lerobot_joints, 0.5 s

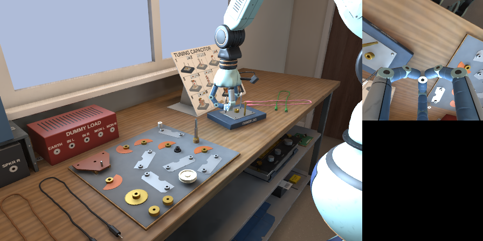R joints 10 26 115 3 32 -96, 420 -76 900, 0 0 -100, 11 99 0, 11, tips 0 -13 132, 12 6 132, -12 7 132. Torso joints 286. Base. Camera -57 641 1234, 64 -65 -40, -72 -69 -3
{"j1.pos": 10.0, "j2.pos": 26.0, "j3.pos": 115.2, "j4.pos": 2.8, "j5.pos": 31.9, "j6.pos": -96.1, "grip.pos": 8, "thumb_x.pos": 0.0, "thumb_y.pos": -13.4, "thumb_z.pos": 131.7, "index_x.pos": 12.1, "index_y.pos": 6.4, "index_z.pos": 131.9, "middle_x.pos": -11.8, "middle_y.pos": 6.6, "middle_z.pos": 131.9, "t1.pos": 286.2, "forward.pos": 0.0, "left.pos": 0.0, "turn_left.pos": 0.0}

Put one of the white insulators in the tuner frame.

{"j1.pos": 19.1, "j2.pos": 32.7, "j3.pos": 95.6, "j4.pos": 3.1, "j5.pos": 44.9, "j6.pos": -105.0, "grip.pos": 0, "thumb_x.pos": 0.0, "thumb_y.pos": -4.4, "thumb_z.pos": 126.0, "index_x.pos": -1.9, "index_y.pos": -1.0, "index_z.pos": 121.3, "middle_x.pos": 1.9, "middle_y.pos": -1.0, "middle_z.pos": 121.3, "t1.pos": 286.2, "forward.pos": -0.1, "left.pos": -0.1, "turn_left.pos": 0.0}
